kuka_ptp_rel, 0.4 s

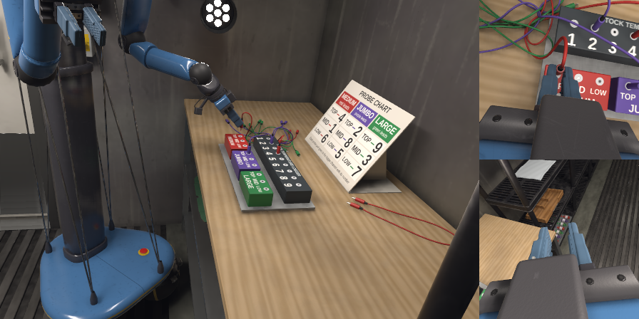R joints 17 0 143 0 -75 0, 524 -353 477, 89 -28 -37, -30 -95 0, 27. L joints 2 -22 108 -32 -58 53, 395 329 113, 46 47 -76, 71 -70 0, 10. Torso joints 845. Base. Camera 1058 -730 581, -46 77 -44, 83 56 10

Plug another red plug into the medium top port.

L: PTP_REL {A1 -0.07, A2 0.57, A3 -3.53, A4 -1.06, A5 2.47, A6 1.96}
L: GRIP(0.0)
